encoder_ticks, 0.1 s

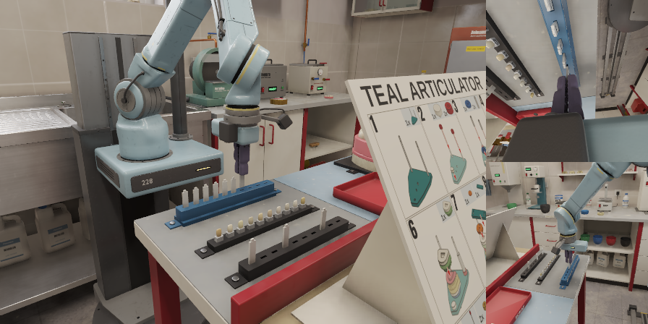R joints -29 35 -38 111 16 52 51, 531 15 74, 0 0 -100, -100 1 0, 2. Torso joints 531. Base. Camera 997 -347 283, -75 58 -32, 61 79 1
1717,2451,1621,3306,2234,2637,2631,2,531,0,0,2048

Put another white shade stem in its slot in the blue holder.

1719,2454,1624,3307,2239,2632,2630,0,531,0,0,2048
